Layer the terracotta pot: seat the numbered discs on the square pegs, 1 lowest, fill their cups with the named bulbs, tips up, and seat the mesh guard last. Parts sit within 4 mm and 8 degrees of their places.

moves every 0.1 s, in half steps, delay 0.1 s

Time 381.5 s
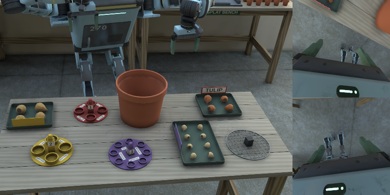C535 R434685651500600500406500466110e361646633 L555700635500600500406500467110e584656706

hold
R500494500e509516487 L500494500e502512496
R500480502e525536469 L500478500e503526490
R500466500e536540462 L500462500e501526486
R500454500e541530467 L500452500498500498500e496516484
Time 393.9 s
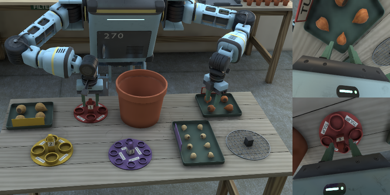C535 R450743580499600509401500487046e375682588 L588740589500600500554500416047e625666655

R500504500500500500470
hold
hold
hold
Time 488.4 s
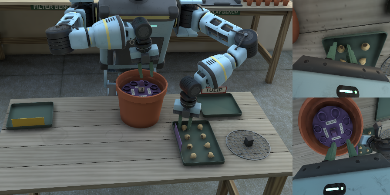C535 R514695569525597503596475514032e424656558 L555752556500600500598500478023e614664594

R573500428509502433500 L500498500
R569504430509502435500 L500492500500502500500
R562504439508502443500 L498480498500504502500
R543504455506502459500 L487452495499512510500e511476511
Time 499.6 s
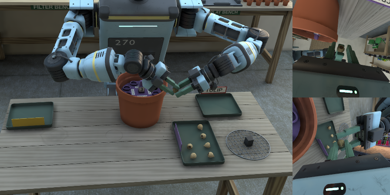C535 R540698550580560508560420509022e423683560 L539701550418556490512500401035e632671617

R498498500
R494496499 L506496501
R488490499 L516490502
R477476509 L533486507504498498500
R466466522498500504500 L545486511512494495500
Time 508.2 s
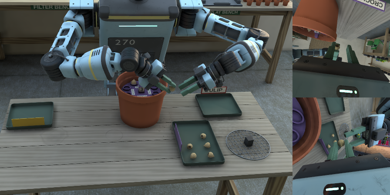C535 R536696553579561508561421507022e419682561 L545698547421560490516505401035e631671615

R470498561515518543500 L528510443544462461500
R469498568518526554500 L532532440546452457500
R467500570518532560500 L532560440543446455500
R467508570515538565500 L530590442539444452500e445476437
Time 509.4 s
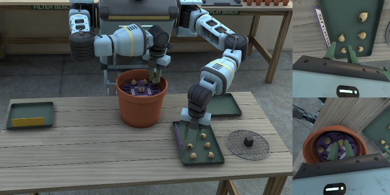C535 R520711585500600500588500452022e448658558 L557740523500600500597500477035e601665585

hold
hold
hold
R500504500 L500504500
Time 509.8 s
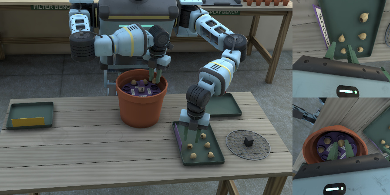C535 R520711585500600500588500452022e448658558 L557740523500600500597499477035e601666585

R500508500 L500510502
R500514498 L498524502
R500520498500500502500 L498538502
R500524498 L500544500
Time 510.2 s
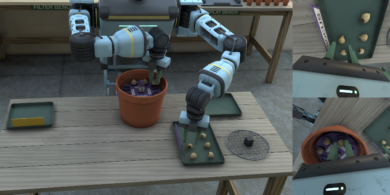C535 R520714585499600500588501452022e448660558 L557745524500600500597500477035e600668584

R500524500 L502540500
R500516500 L500528500
R500508500 L500514500
R500504500 L500506500
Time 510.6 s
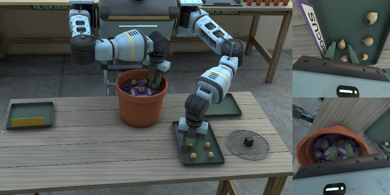C535 R520717585499600500588501452022e448662558 L557751523500600500597500477035e599672584

R500502500500500500506 L500502500500500500486
hold
hold
hold
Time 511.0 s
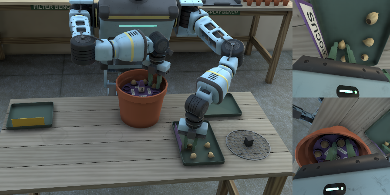C535 R520717585499600500588501452028e448662558 L557752523500600500597500477023e599672584

R500498502 L500498500
R500492502 L500492500500500500497
R500478500 L500480500500498502500
R501450494500498496500 L496450504500494504500
R504424485501494490500 L493422511501488506500
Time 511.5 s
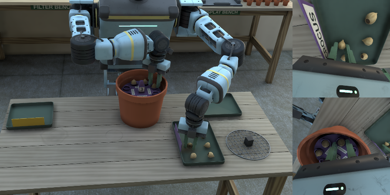C535 R520715585499600500588501452028e448661558 L557749523500600500597500478023e599671584

R513412466501484476500e459466496 L484396522500470516500e541448522
R523418447502472460500 L474384537503450526500e554448536
R529442429498466448500 L467378548508434535500e559458544
R532470418496462440505 L462380554512426541500e557464548
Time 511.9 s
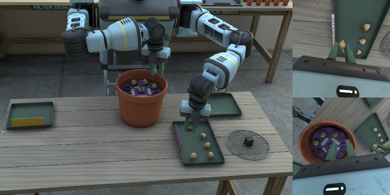C535 R524696576522598503592480466028e436657557 L553725530485599498599515506023e611659592

R533492414491462437500 L460390557519422542500
R533498416487464437500 L460408557523424544500
R532502422483470439500 L460440557529426547500
R529504435482476448500 L463470552535430547500
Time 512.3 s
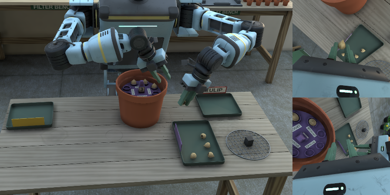C535 R531693558562578508578438494033e422675559 L544703542457590494570538561023e623655603

R519504454486484463500 L472490539541432548500
R509500475492492479500 L481498526545436547500
R505500489 L490500515549444547500e524526536
L496500504549450545500
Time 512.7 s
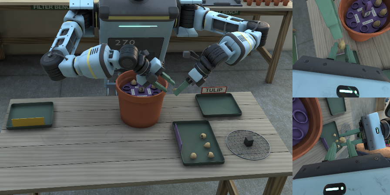C535 R534694550578562509562422507033e420682561 L539701549434575492524531592023e628660611

L502500500540462536500
L502500500529476525500
L500500498516488514500
L500502498505496506500
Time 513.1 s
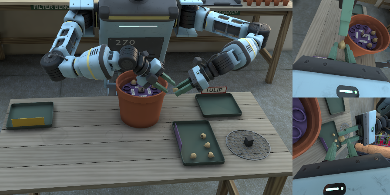C535 R534694549578562509561421507033e420682561 L539701550418557490489501599023e632665616

L500500500
L500500500500500500500
hold
hold
R502502502498498500500
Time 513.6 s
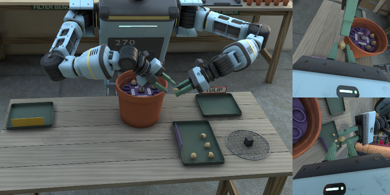C535 R534694549578562509561421507033e420682561 L539701550417556490488500599023e632665616

R506502501
R514508501498498500500
R520514502498498502500
R521516504
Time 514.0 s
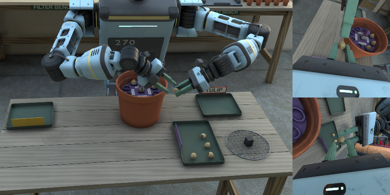C535 R536694550578562509561422509033e421683561 L539701550418556490488500599023e632665616

R518514502
R514512501
R508508501
hold
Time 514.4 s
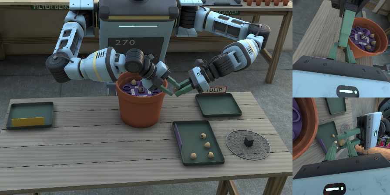C535 R540697550577563510562422509033e425684560 L539701550418556490488500599023e632665616

R500500500500500500486
hold
hold
hold
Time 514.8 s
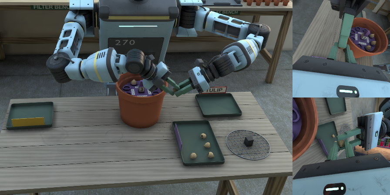C535 R540698550577563510562422509022e425684560 L539701550418556490488500599023e632665616

L500500500500500500512
hold
hold
hold
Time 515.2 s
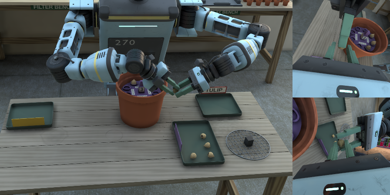C535 R540698550577563510562422509022e425684560 L539701550418556490488500599035e632665616

R498500500
R492496499 L506496501
R484492502 L516490502500500498500
R469490507496496502500 L532486499496502496500
R451490513490492505500 L546486495489508493500
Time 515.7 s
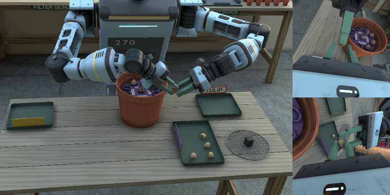C535 R538697550577563510562422510022e422683561 L541699550418556490488501599035e633664618

R440494518475480515500 L555490488474520485500
R432498525462466524500 L559496484459534474500
R431500529455454533500e475442495 L562500481450548465500
R429500530454444537500 L564500479446558462500
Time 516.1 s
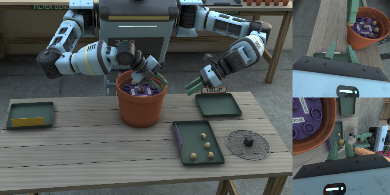C535 R524696555566575508567436538022e414675560 L554698547425565491509524597035e633663619

R429498528456438539500 L564500479445562460500
R429500528460434540500 L562500479447566459500
R429506530464430542500 L552500482452572461500e490482483
R431514529470430543500 L541504488456574462500e488480479
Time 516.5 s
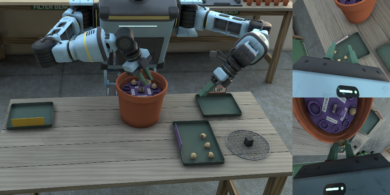C535 R509696561538592505551475582022e413664560 L567698542443582493561547564035e631660615

R433538527478430543500 L527518491462576462500
R438560525486436540500 L512538497466578461500
R454564517491450529500 L502570498472582463500
R469550511496468519500 L500596500476584464500
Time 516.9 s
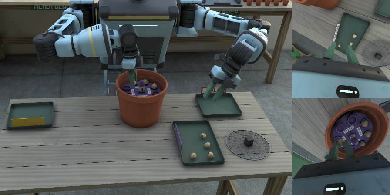C535 R496704566510600501513497599022e415662559 L572702541462592496592538512035e629659612

R485528506499486510500 L500614500482584466500e479526470
R496510502 L500618500486584465500e474526467
R500502500500498500500 L500608500493578469500e472528467
L500596500497568474500e473528469
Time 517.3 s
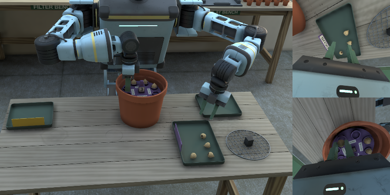C535 R491711568500600500498500600022e415664559 L572728541489599499581508442035e623666603

L500562500498544484500
L500534502499524492500
L500512500500510496500
hold
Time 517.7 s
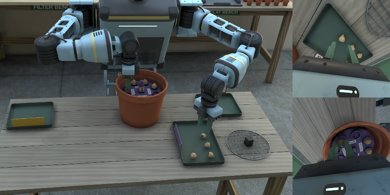C535 R491711568500600500497500600022e415664559 L572740541500600500561500421035e620669600

hold
hold
R502502502 L500502500
R502506504498500500500 L500508500
R504514504496500500500 L502524500
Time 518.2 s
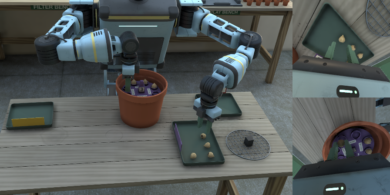C535 R492711568501600500497500600022e415664559 L572740541500600500561500421035e620669600

R504520502496500500500 L502536500
R502522502 L502540500
R500522500 L500540500
R498516500 L500528500
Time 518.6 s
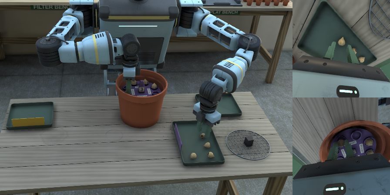C535 R492715569500600498497502600022e416666559 L573747541500600500561500421035e619672600

R500510500 L500514500
hold
R500500500500500500506 L500502500500502500486
hold
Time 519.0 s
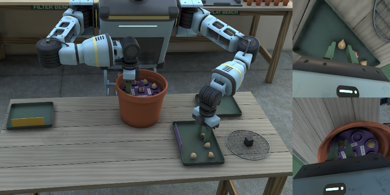C535 R492717569500600498497502600022e416667559 L572751541500600500561500421035e618674599

hold
hold
L500498500
R500492500 L500492500500498500497
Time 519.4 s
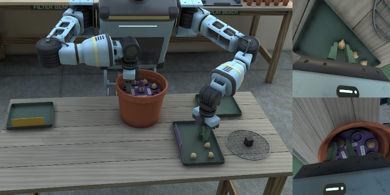C535 R492717569500600498497502600028e416667559 L572751541500600500560500420023e618674599

R500478500 L496480500498496502500
R504450498500496498500e506466499 L486452503499484506500
R512424497499488494500e506454499 L475422507501466512500
R529412489500470484500 L457396513502444522500
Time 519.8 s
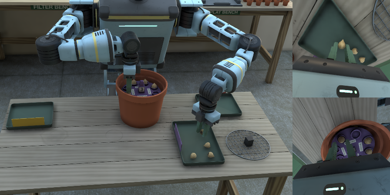C535 R493709568501600497495503600028e416664559 L570744541497600499567502426023e619672600

R544418481501450474500 L441384516505428530500
R556442474496434466500 L435378517510418533500
R563470469490428461500 L431380517516416535500e511462511
R569490467485426457500 L431392517522416536500e509466509
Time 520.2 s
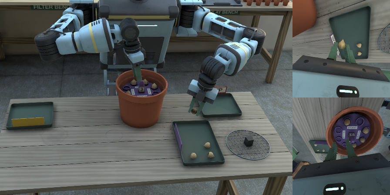C535 R503694564522597500457510590028e416659559 L558718545476597497594522473023e623665604

R569500467479426454505 L431410517528418537500e505476506
R569502469473428453500 L437442517532420537500
R569502469467432453500 L443470514536420538500
R569502469461436454500 L459490510542424540500
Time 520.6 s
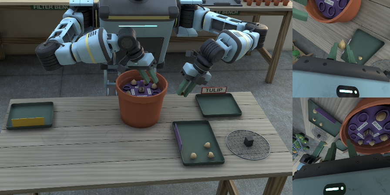C535 R520693556556583506425548545033e417673559 L542701549451587494576547545023e625660606

R567502471457440454500 L475498507546428539500
R560502474459450458500 L488502503550430539500
R546502479466462465500 L496500500552434539500
R529500487478478478500 L500498500557440540500
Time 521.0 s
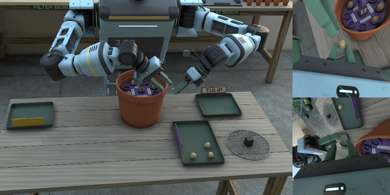C535 R533694550576565510435576499033e421684561 L538701550431572492527536589023e629665612

R513500493489490489500 L502500500556446538500
L502502500547458529500
R500500500498500500500 L500502500535472522500e510504517
L498500500517486512500
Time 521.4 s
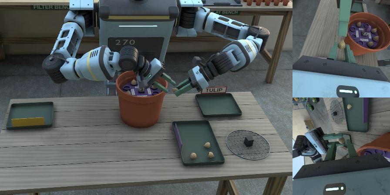C535 R535694549578561510439579493033e421685561 L539701550420559490492506600023e631668616

L500498500507494505500
hold
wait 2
R500502502
R504504504
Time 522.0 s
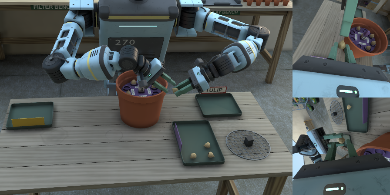C535 R535694549578562509439579493033e421685561 L538701550418556490488500599023e632668617

R511510507498498500500
R517514508e510498499
R519516506
R519514504
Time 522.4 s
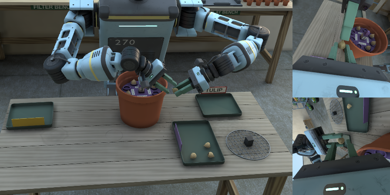C535 R537696551578562510439578491033e423685561 L538701550418556490488500599023e632668617

R512512503 L500502500
R508504499
R504502500
R500500500500500500486
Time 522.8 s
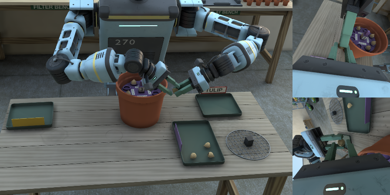C535 R540698551578562510439579491033e425686561 L538701550418556490488500599023e632668617

hold
R500500500
hold
L500500500500500500512
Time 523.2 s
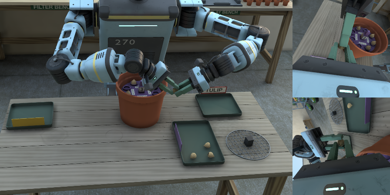C535 R540698551578562510439578491021e425686561 L539701550418556490488500599023e632668617

hold
hold
hold
hold
R494496499 L506496501
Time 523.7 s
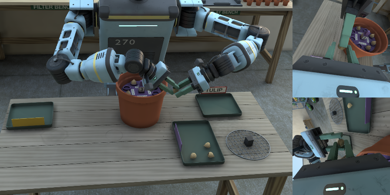C535 R540698551578562510439578491021e425686561 L539701550418556490488500599035e632668617

R488492499 L514490501
R478488500 L522484498
R468490503498500504500 L527484491502500496500
R453494509498500514500 L529492471507496487500
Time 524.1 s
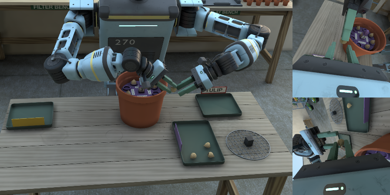C535 R535696551577563509438578491021e421685561 L543698549418557490487500599035e633667618

R441498516497500525500 L529506451514492478500
R432500519496498543500 L529532437522486463500
R426500522494498557500 L533558428527480449500
R426508524491498565500 L536586422528474441500
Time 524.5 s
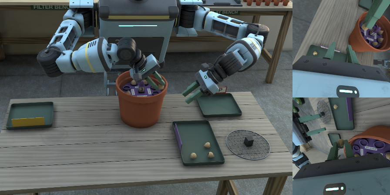C535 R521696555555583507418556488021e417673560 L550704536437577493476490597035e625661606

R424522524491500569500 L538610422525470437500
R428544520493500565500 L538622422521468437500
R437564517494498557500 L538620426518468438500
R455560513496498543500 L531602436512472446500
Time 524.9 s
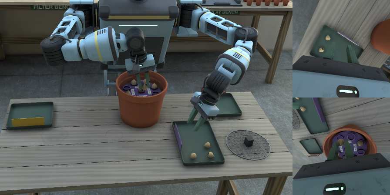C535 R507703559517599502402517486021e422664558 L557726521474596497453490588035e612660592

R475540509497500525500 L523578451506478459500
R488520505497500510500 L513548472501486476500
R498508502500500504500 L505520489501494488500
L502506498
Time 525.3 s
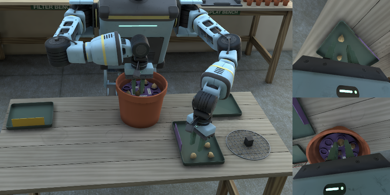C535 R502711561500600500401500486021e426664558 L561740512500600500440500580035e593664581

L500504500
hold
hold
R500502502502500498500 L500504500
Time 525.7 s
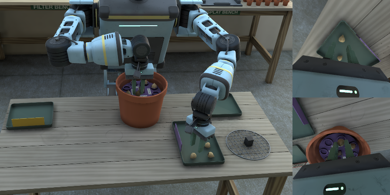C535 R502711561500600500401500486021e426664558 L561740512500600500440500580035e593664580

R498504504504500498500 L500510500
R496512504508500499500 L498526500
R498520502508500499500 L498538500
R500524500 L500544500
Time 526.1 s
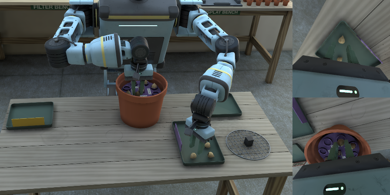C535 R502713562501600504401501486021e425666558 L561744513500600500440500580035e592666580

R500522500 L502540500
R500514500 L500528500
R500506500 L500514500
R500502500 L500506500
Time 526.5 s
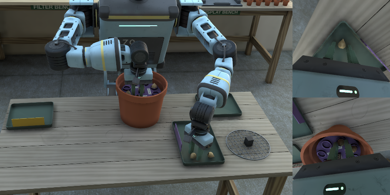C535 R502716562501600505401502486021e425668558 L561751513500600500440500580035e590671580

R500502500502500500507 L500502500500500500486
hold
hold
hold
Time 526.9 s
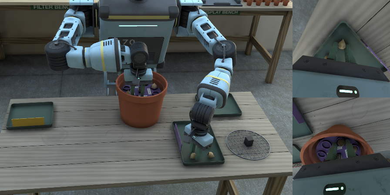C535 R502717562501600506401502486028e425669558 L561752512500600500440500580023e590671580

R500498500 L500498500
R500490500 L498492500500500500497
R500478500500500498500 L496480504498502502500
R504450500499500494500 L490452517497506512500e540466514
R514424497499500490500 L481422532497512525500e565456527
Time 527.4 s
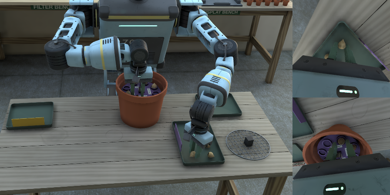C535 R502713562502600506401503486028e424668558 L560749513498600499441500581023e591670580

R535414488501502476500e494466499 L469398552492520539500e592458551
R554420482504502459505 L459386569487528552500e604470567
R570444474504502445500 L452380580482532558500
R581472471505504435500 L449380586479532563500
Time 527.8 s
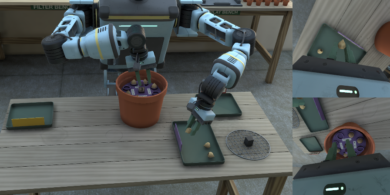C535 R513695558531595507406531487033e422663558 L552723528462592494461490591023e615661595

R587492469505504433500 L447388588477530563500
R585500469505504433500 L451402584472528561500
R570502474504504443500 L457434571475522551500
R552504480504502457500 L468466554480514540500
